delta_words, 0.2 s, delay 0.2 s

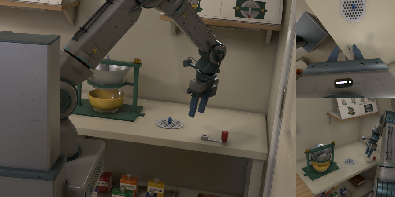R 199 548 1581, -12 98 15, 65 -4 76, 45. Camera 1468, 2 31 95, 100 -6 0

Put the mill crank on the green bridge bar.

R right 51 down 31 near 9 tipaway 2 ccw 25 tipleft 9
